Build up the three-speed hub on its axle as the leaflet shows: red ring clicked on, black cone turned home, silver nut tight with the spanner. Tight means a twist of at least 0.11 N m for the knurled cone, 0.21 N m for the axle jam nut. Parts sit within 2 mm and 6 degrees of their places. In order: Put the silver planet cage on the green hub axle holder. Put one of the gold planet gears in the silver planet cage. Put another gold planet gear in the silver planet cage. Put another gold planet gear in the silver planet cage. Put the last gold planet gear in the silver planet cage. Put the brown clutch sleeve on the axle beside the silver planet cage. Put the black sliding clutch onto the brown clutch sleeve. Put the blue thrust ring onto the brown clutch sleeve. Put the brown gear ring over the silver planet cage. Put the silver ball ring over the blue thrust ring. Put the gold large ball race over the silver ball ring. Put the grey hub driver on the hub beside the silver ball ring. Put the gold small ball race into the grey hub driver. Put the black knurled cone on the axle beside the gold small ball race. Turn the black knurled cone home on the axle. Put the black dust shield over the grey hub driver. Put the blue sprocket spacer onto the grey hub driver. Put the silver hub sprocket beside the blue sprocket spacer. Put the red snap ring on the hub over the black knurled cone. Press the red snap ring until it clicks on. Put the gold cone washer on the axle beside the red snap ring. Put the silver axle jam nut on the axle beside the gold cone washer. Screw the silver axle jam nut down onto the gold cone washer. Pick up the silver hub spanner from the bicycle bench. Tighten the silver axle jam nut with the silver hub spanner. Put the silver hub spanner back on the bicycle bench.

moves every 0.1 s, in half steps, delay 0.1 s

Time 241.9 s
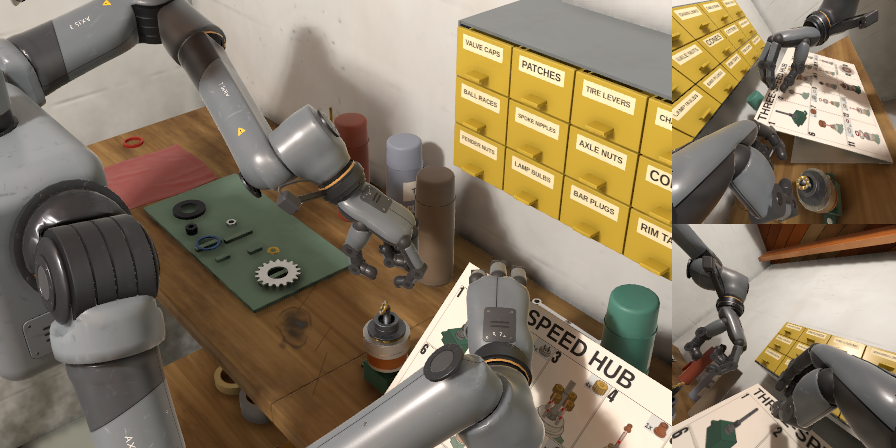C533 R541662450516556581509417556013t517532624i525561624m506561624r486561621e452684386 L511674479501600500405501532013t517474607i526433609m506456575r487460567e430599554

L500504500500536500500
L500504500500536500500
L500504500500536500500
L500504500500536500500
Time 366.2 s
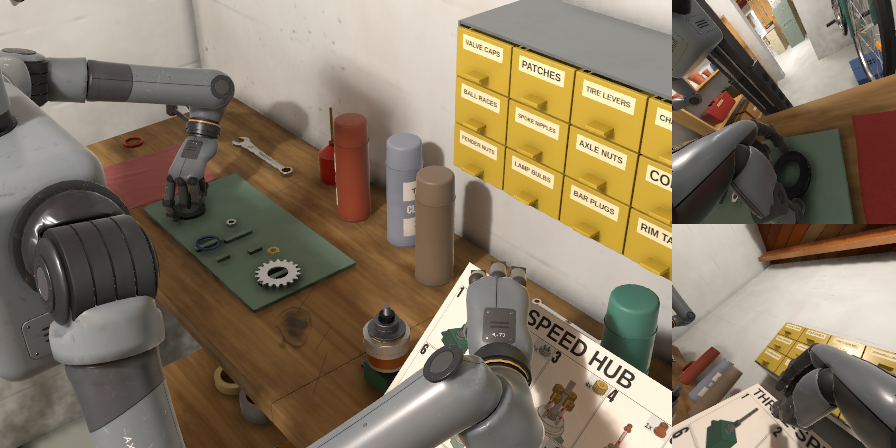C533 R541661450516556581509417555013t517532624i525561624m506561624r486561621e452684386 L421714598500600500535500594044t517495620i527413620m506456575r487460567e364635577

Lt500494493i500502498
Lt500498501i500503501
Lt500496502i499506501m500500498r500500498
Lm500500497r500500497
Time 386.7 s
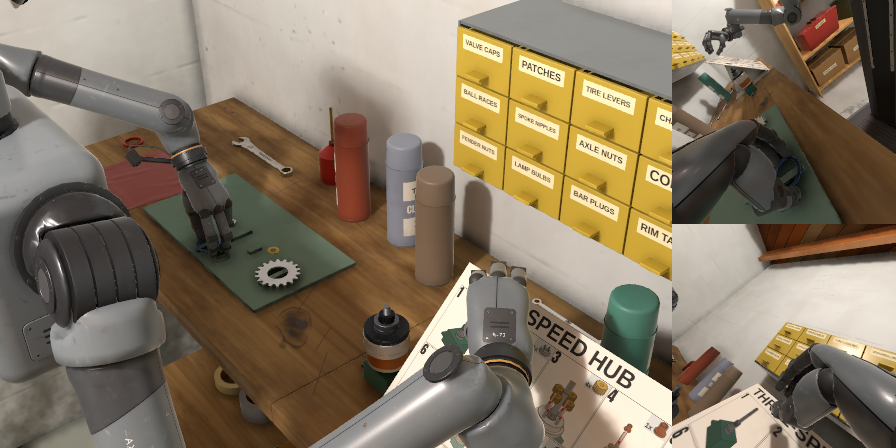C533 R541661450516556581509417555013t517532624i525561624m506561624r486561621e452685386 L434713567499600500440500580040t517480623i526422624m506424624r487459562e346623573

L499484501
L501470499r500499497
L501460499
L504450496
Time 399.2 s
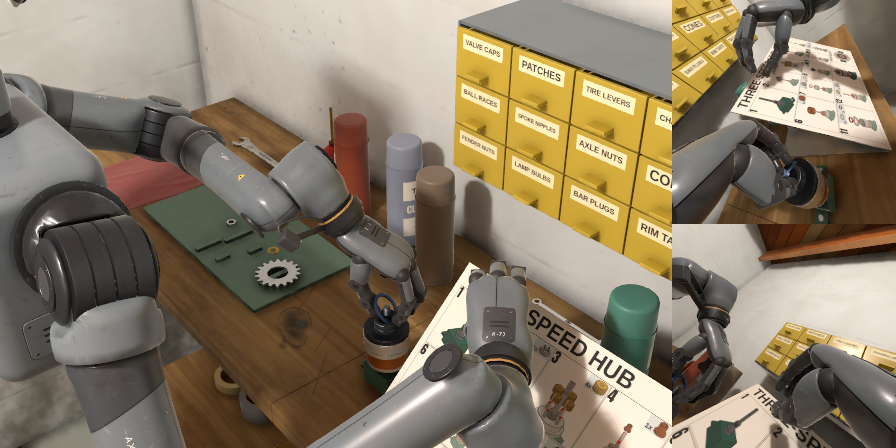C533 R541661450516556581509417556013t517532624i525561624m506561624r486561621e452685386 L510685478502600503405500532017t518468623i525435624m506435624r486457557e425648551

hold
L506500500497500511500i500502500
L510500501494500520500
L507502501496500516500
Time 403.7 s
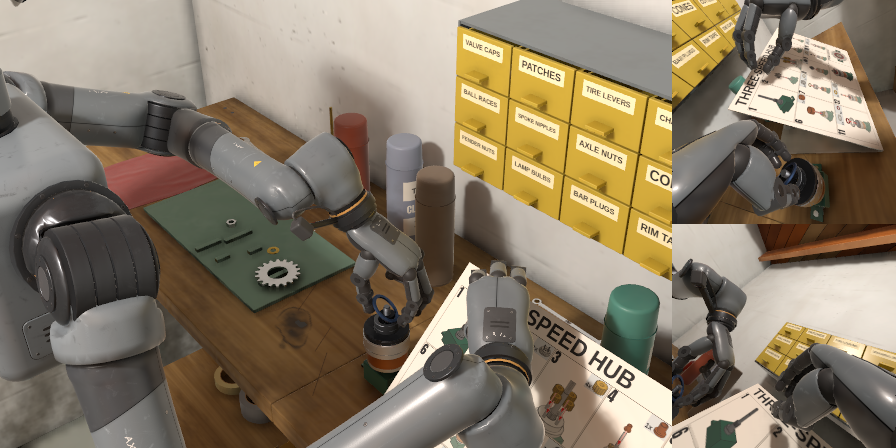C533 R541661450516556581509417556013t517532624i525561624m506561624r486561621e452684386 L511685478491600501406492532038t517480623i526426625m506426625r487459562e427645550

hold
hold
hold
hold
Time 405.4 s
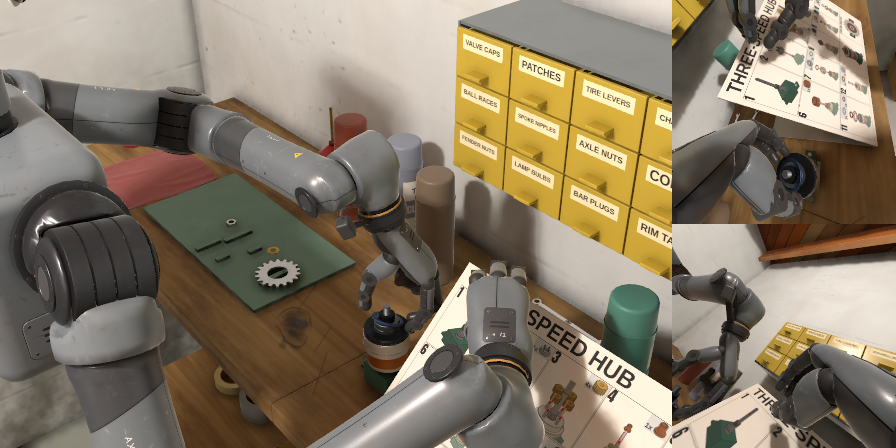C533 R541661450516556581509417555013t517532624i525561624m506561624r486561621e452684386 L511686479465593505408464518051t517487623i527419625m506420624r487459566e436640540

Lm500498501
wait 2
Lm500497501
L499504501
hold
Lm500496501
L499502501
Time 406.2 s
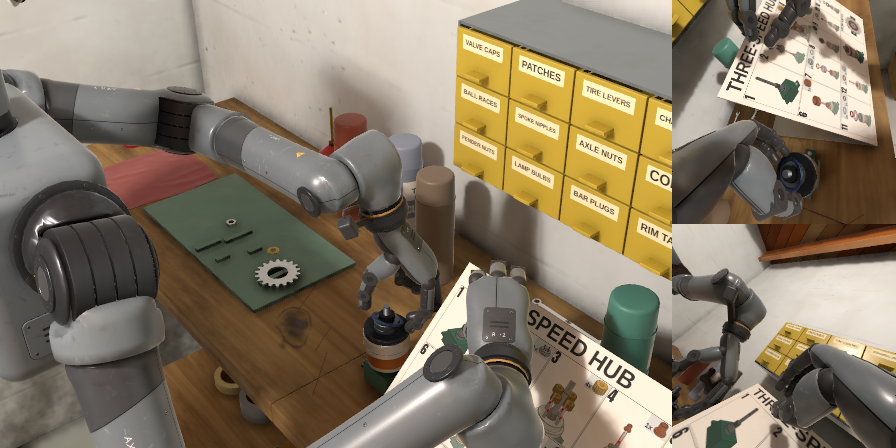C533 R541661450516556581509417555013t517532624i525561624m506561624r486561621e452684386 L511686479464593505408464517051t517487623i527419625m506420624r487459566e437639540

L499490501
L499476501499500501500
L499472504490502496500m500499500
L496476507480504492500m500502499
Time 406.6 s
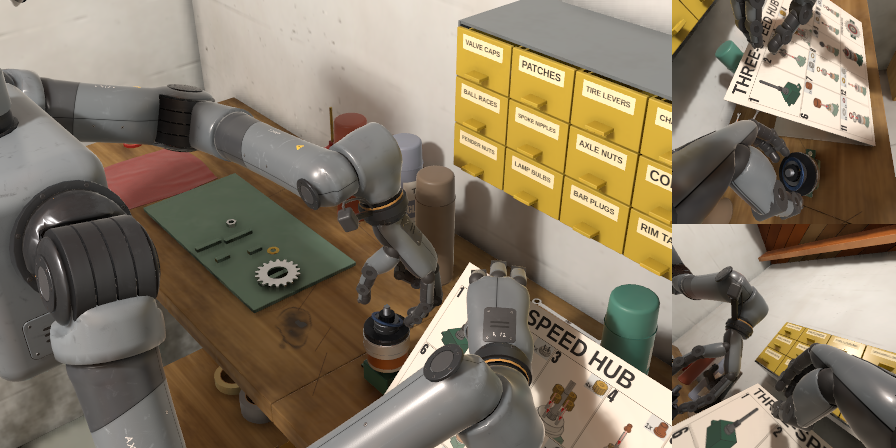C533 R541662450516556581509417555013t517532624i525561624m506561624r486561621e452684386 L511683479464593504409464518053t517487623i527419625m506417625r487459566e437639540

L493482510473506490500
L493484513472506489500
L493484513470506487500m500501500
L494484511470506487500
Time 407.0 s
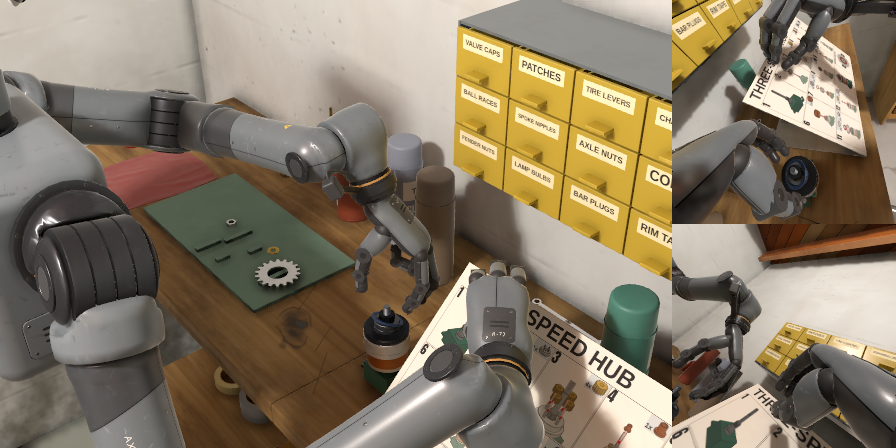C533 R541661450516556581509417556013t517532624i525561624m506561624r486561621e452684386 L510679481471595486407476528052t517487623i527419625m506418624r487459566e431643547

L493486510472506489500
L494488509473506490500
L496492507483504494500
hold
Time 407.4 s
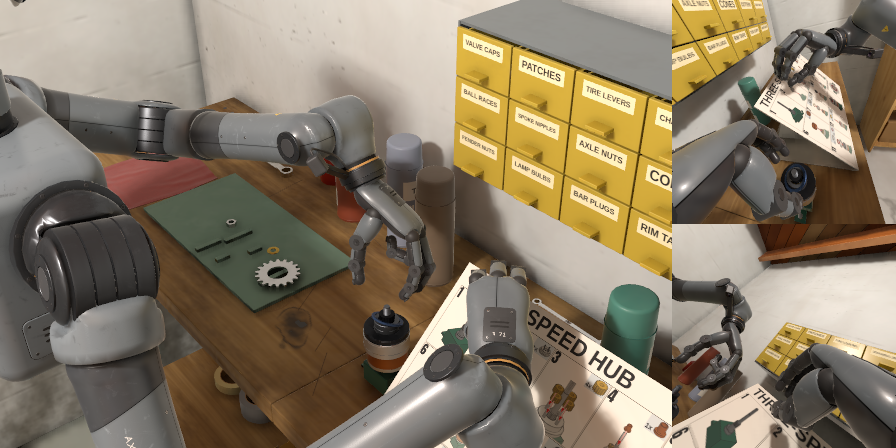C533 R541661450516556581509417555013t517532624i525561624m506561624r486561621e452684386 L509676483478592468407490536052t517487623i527419625m506419624r487459566e423649552

hold
hold
hold
L500500500
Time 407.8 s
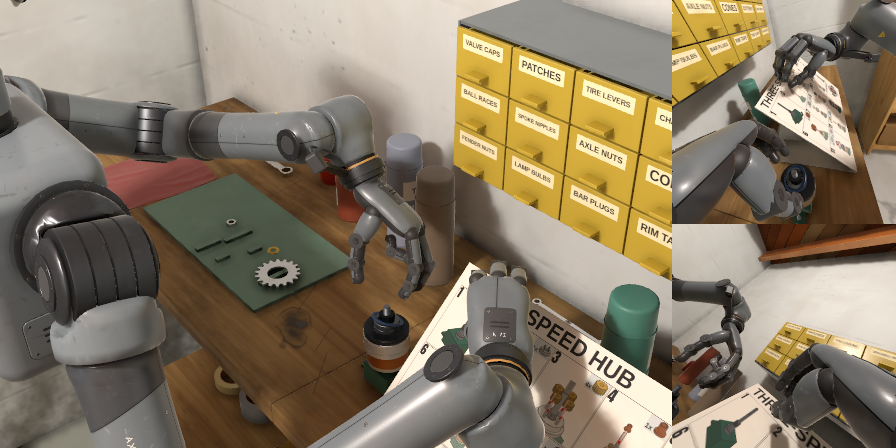C533 R541662450516556581509417555013t517532624i525561624m506561624r486561621e452684386 L509676482478592468407490536052t517487623i527419625m506419624r487459566e422650552

Lt500503501i500496501m500505499
Lt500511501i501488501m500517490
L500500500t500519500i501484501m500531473
Lt501521498i502481498m500531459
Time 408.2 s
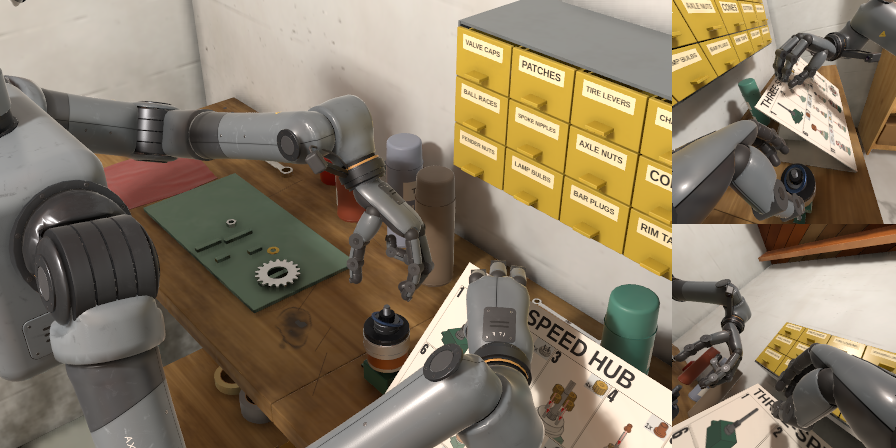C533 R541661450516556581509417556013t517532624i525561624m506561624r486561621e452684386 L509676483478592468407490536056t516494624i527411626m506430619r487459566e422650552

Lt500516498i501487498m500520466
hold
Lm500503493
Lt500501500m500500495
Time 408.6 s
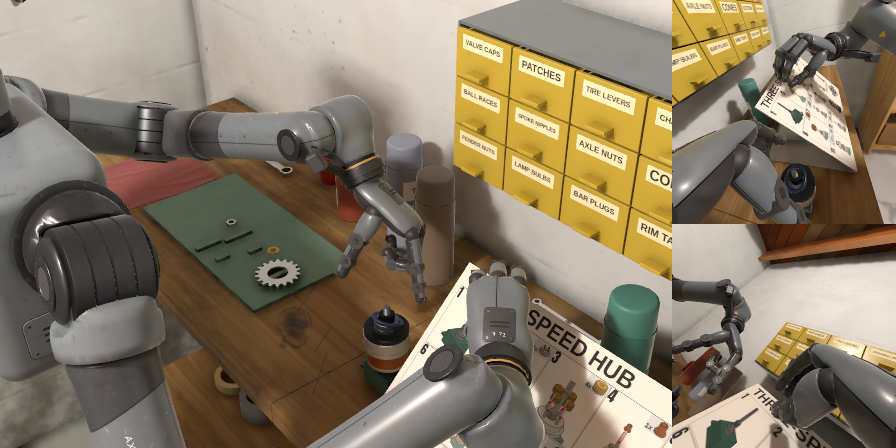C533 R541661450516556581509417556013t517532624i525561624m506561624r486561621e452684386 L509676483478592468407490536070t517512622i529395624m506456580r487459566e422650552

Lt501498501i500502501m500499495
L501504499t500492502i499508501
L501510496t500488502i499511501
L503512494t500490501i499512500
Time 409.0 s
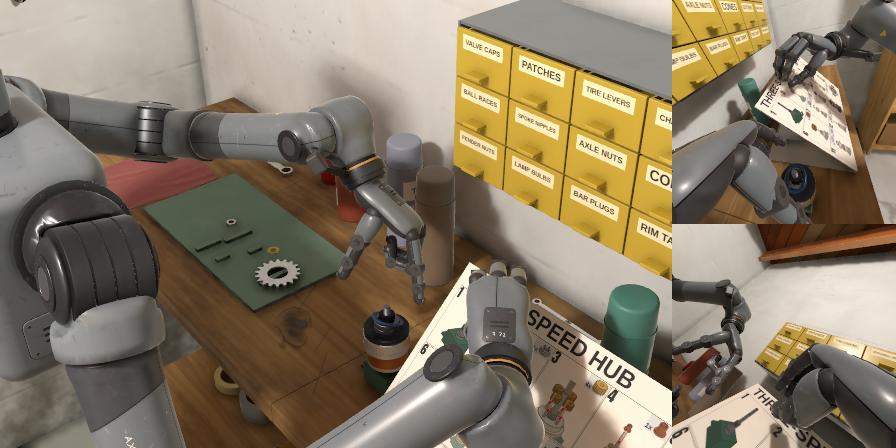C533 R541661450516556581509417556013t517532624i525561624m506561624r486561621e452684386 L510677482478592468407490536064t517508623i528401625m506456575r487459566e422650552

L504512493t500490498i499511494
L503512494t500490492i499512489
L504510496t500489488i499512485
L503510497t500489488i500504495
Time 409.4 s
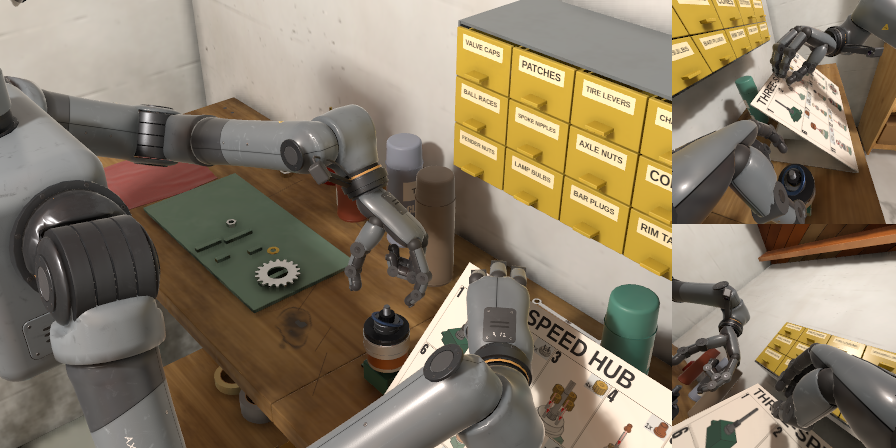C533 R541662450516556581509417556013t517532624i525561624m506561624r486561621e452684386 L510679481478592468407490536041t517494620i527417617m506456575r487459566e422651551

L503512497t500496499i500502500m500501498r500500499
L501514496t500500498i500501497m500501500r500500501
L501514496t500500499i500500499
L501516499t500497498i500501500m500500499r500500499
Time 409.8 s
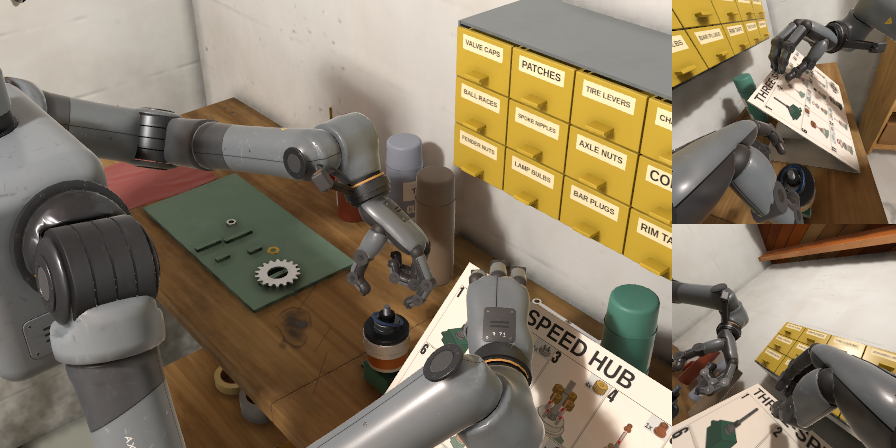C533 R541661450516556581509417556013t517532624i525561624m506561624r486561621e452684386 L511682480478592468407490536032t517488613i527422612m506457574r487459566e423652550

L500516500t500499497i500501498m500499500r500501500e499500501
L500516500t500501500i500501499
L500514500t500499500i500502499m500500499r500500499
L500516500t500499497i500500498m500500501r500499500
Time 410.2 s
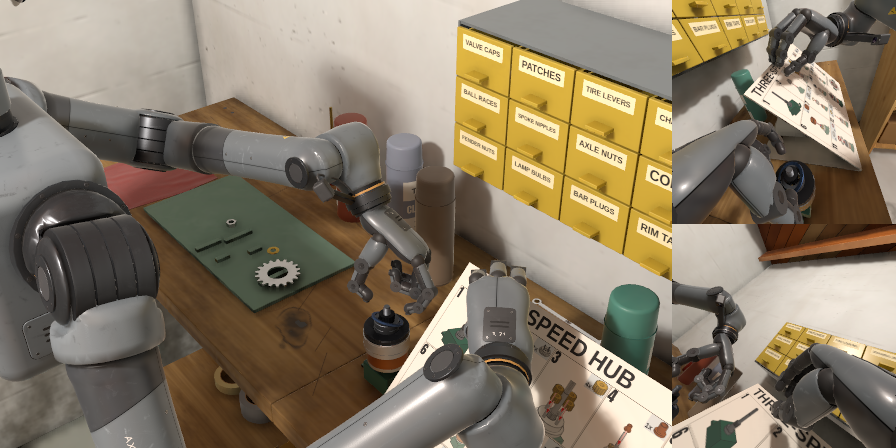C533 R541661450516556581509417556013t517532624i525561624m506561624r486561621e452684386 L511686480478592468407490536031t517487611i527422611m506456574r487460567e422652550

L500514500t500499499i500501499
L500508500t500497500i500502499m500500498r500500498
Lt500500499i500499500m500500501r500500501
Lm500500501
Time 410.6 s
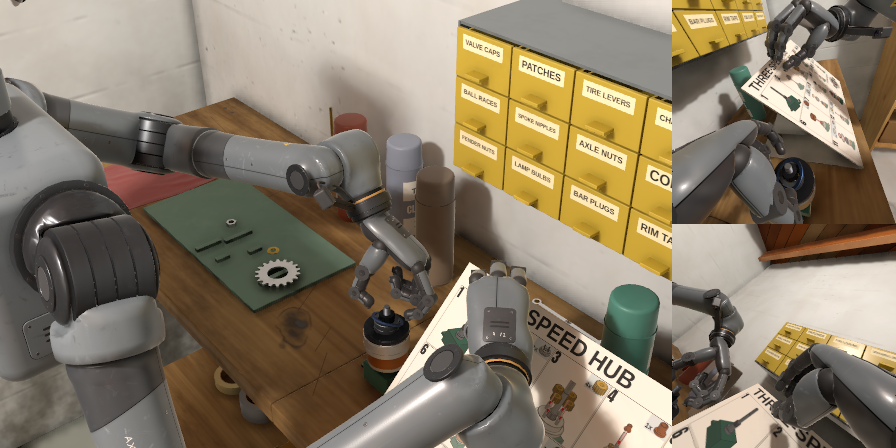C533 R541662450516556581509417556013t517532624i525561624m506561624r486561621e452684386 L511688480478592468407490536028t517484610i527424610m506456573r487459565e422654550

hold
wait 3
L499508499
L499516499
L499518499
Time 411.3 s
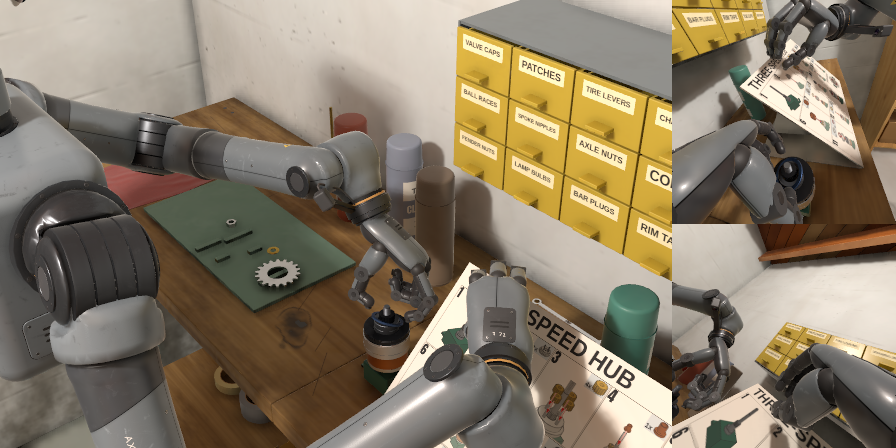C533 R541661450516556581509417556013t517532624i525561624m506561624r486561621e452684386 L511689480478592468407490536030t517485608i527422609m506456575r487459567e422654550

L500514500
L500508500
hold
hold
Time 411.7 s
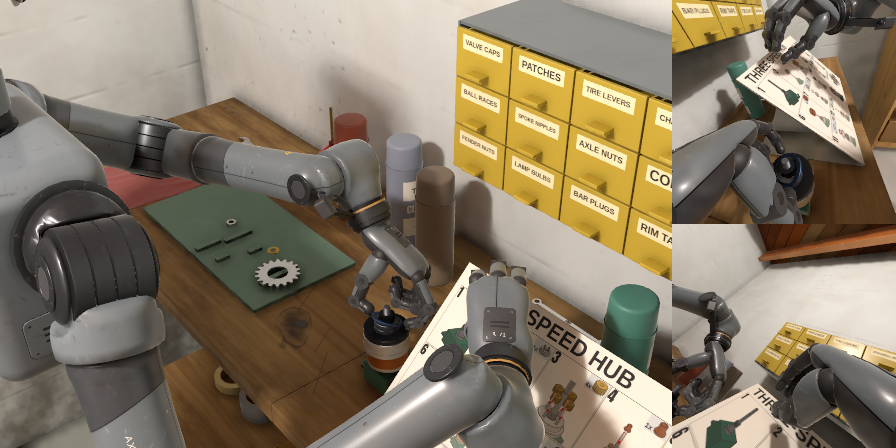C533 R541661450516556581509417556013t517532624i525561624m506561624r486561621e452684386 L511692480478592468407490536030t517485608i527422609m506456575r487459567e421655549

hold
Lt500496499i500504499
hold
Lt500495500i500505500
Lt500501500i499505500
Li499505500
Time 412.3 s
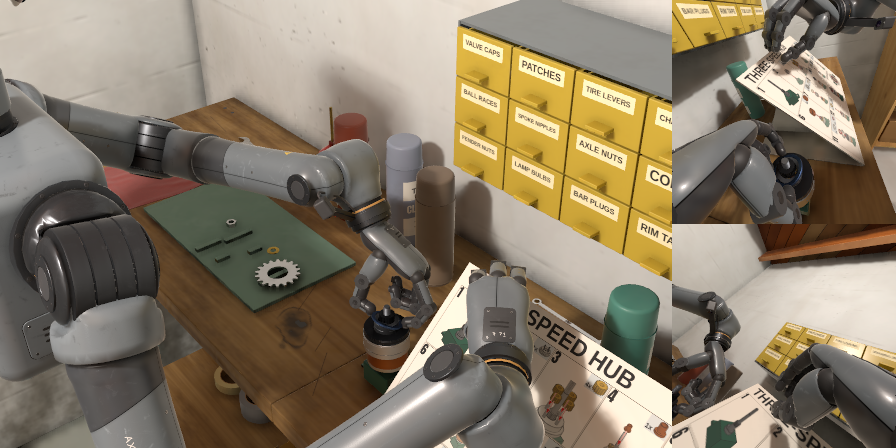C533 R541661450516556581509417556013t517532624i525561624m506561624r486561621e452684386 L511692480478592468407490536025t517482608i526426609m506456575r487459567e421655549

Li499505500
Li499505500
Li499505500
Lt500499500i500501500
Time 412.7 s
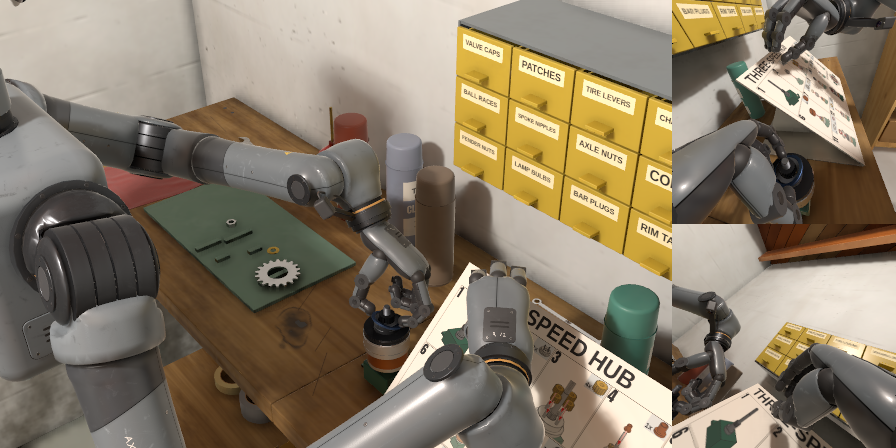C533 R541662450516556581509417556013t517532624i525561624m506561624r486561621e452684386 L511692480478592468407490536023t517484608i526432609m506456575r487459567e421655549

Lt500496500i500502499m500500498r500500498
Lm500500497r500500497
Lt501495499i500504498
Lt501498499i500504499m500500497r500500497
Lm500500497r500500497
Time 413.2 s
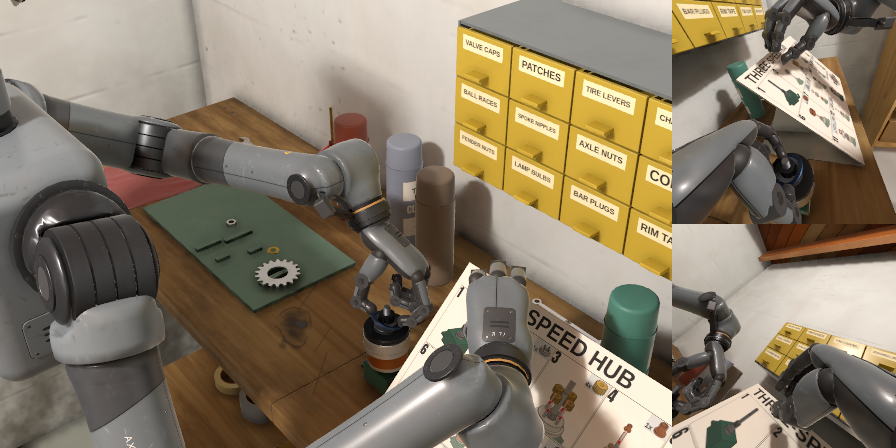C533 R541661450516556581509417556013t517532624i525561624m506561624r486561621e452684386 L511691480478592468407490536021t517481608i526432609m506456573r487459564e421655549

Lt500498499m500500497r500500497
Li500505498m500500497r500500497
Lm500500497r500500497
Lm500500497r500499498
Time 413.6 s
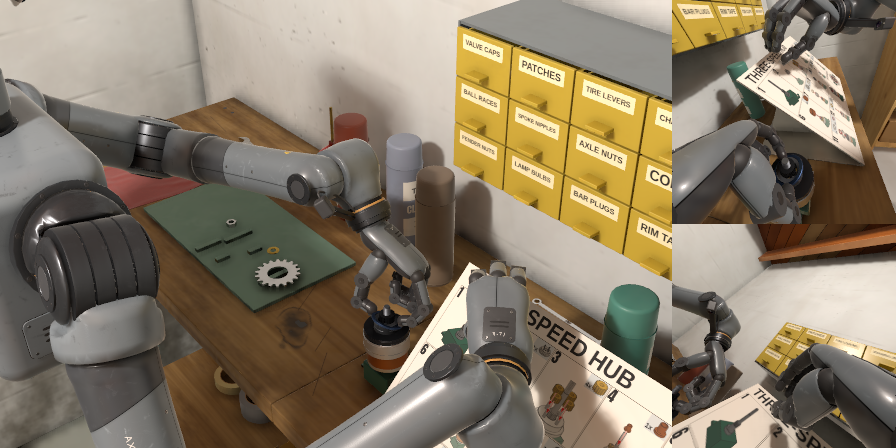C533 R541661450516556581509417556013t517532624i525561624m506561624r486561621e452684386 L511691480478592468407490536020t517481608i526432609m506456569r487459561e421655549

Lm500500497r500499498
Lr500499499
hold
hold
hold
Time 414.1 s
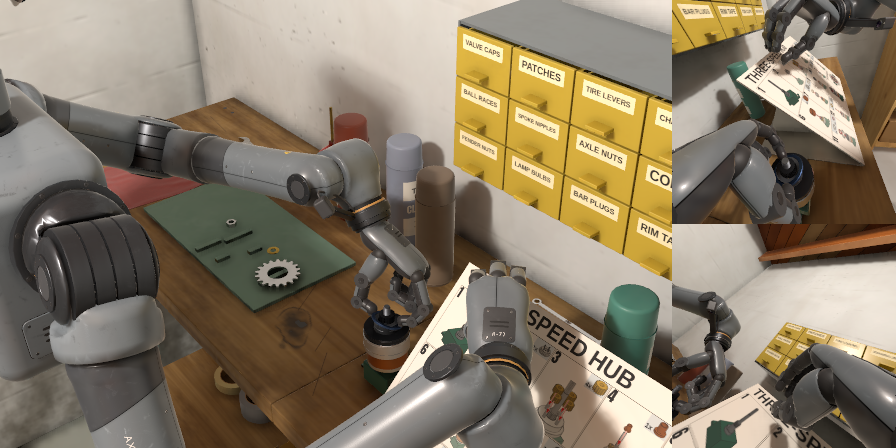C533 R541661450516556581509417556013t517532624i525561624m506561624r486561621e452684386 L511691480478592468407490536020t517481608i526432609m506456565r487458558e421655549

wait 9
Lt501498499
Li500504499
Lt500499500i500501500
Lt500501500i500499500
Li500499500
Lt500502500i500498500
Lt500503500i500498500
Lt500506502i501493500m500500501r500500501
Lt500508505i501488502m500501505r500501504
Lt500505504i501488502m500500506r500501505
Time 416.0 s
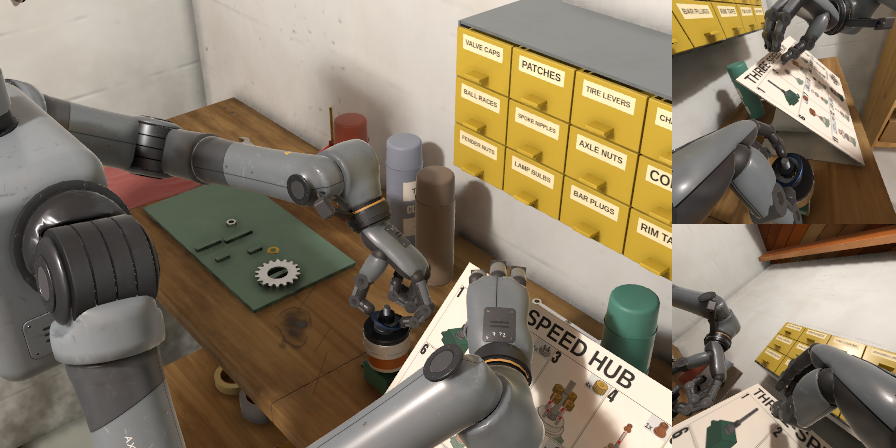C533 R541661450516556581509417556013t517532624i525561624m506561624r486561621e452684386 L511692480478592468407490536028t517486609i526427609m506456566r487458559e421655549

Lt500501500i500495501m500500506r500501505
Lt500498498m500500505r500501505
Li500502500
Lm500500502
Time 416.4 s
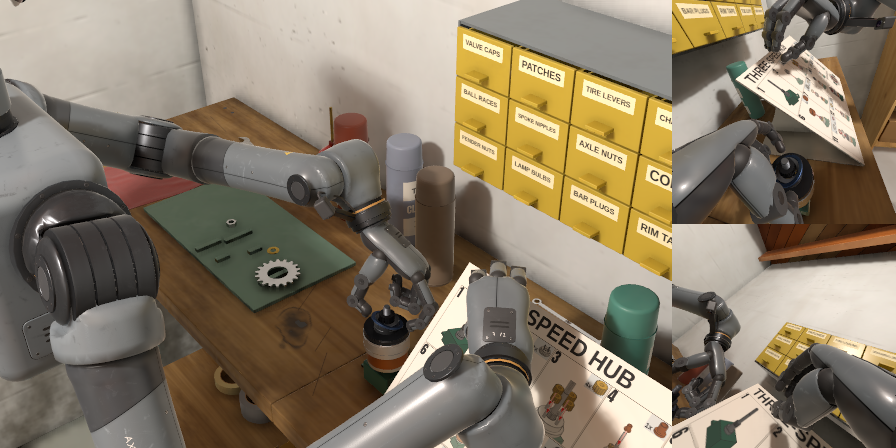C533 R541661450516556581509417556013t517532624i525561624m506561624r486561621e452684386 L511692480478592468407490536034t517488610i527419611m506457573r487460565e421655549

Li500501500
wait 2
L500500500500506500500
L501500499499514499500
L501500499499522499500
L501500499501528499500
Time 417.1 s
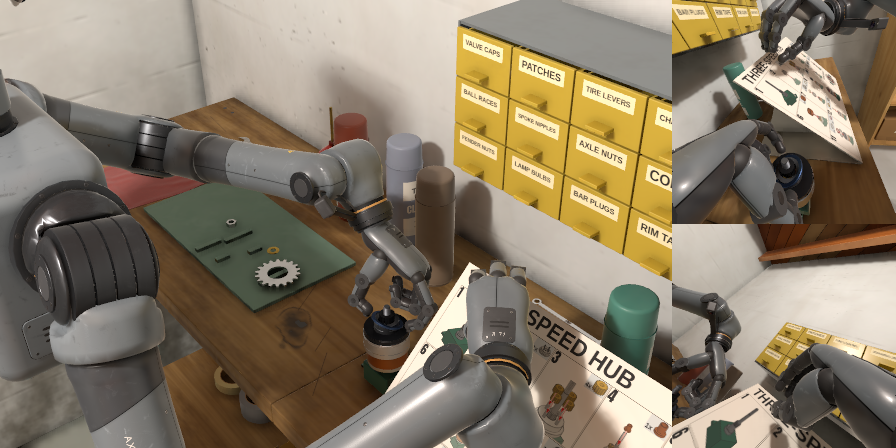C533 R541661450516556581509417556013t517532624i525561624m506561624r486561621e452684386 L511692480476592468409491541033t517487610i527420611m506456574r487460566e422654549

L503500497501530499500
L501502496500530497500
L500502497500528497500
L499502499500524500500
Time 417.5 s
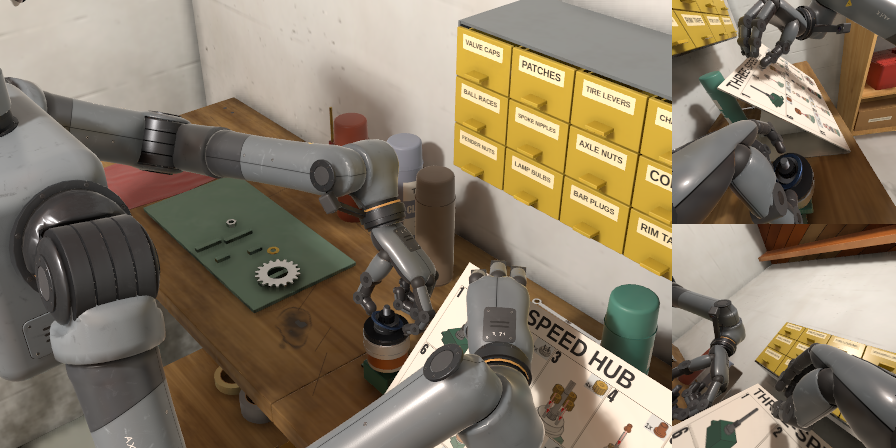C533 R541662450516556581509417556013t517532624i525561624m506561624r486561621e452684386 L511692479472592474420492560033t517487610i527420611m506456574r487460566e426652546

L497504497500518500500
L499504499500512500500
L499502499
hold
